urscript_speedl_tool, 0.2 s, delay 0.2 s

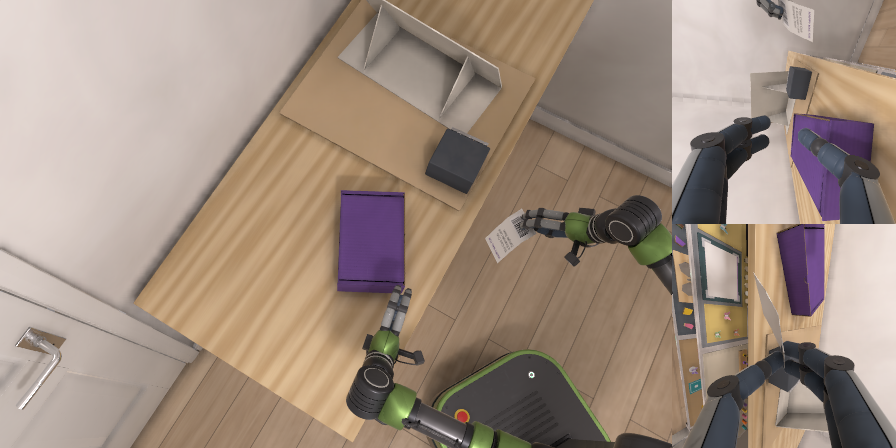R 424 1186 421, -77 56 31, -54 -83 14, 0, tips 0 -8 144, 12 6 146, -12 6 146. L 133 1189 254, 34 12 93, -2 99 -13, 30, tips 0 24 145, 12 -23 147, -12 -23 146. Base. Camera 2144, 0 94 33, 100 0 0

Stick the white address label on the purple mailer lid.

speedl(in_tool([0.103, 0.151, 0.149, -0.34, -0.39, 0.17]), a=5) # right
rq_move(255) # right
set_thumb([0.000, 0.000, 0.000]) # right
set_index([0.000, 0.000, 0.000]) # right
set_middle([0.000, 0.000, 0.000]) # right
speedl(in_tool([-0.124, -0.057, 0.090, -0.66, 0.12, -0.01]), a=5) # left
rq_move(194) # left
set_thumb([0.000, 0.000, 0.000]) # left
set_index([0.000, 0.000, 0.000]) # left
set_middle([0.000, 0.000, 0.000]) # left
set_base([0.000, 0.000, 0.00])
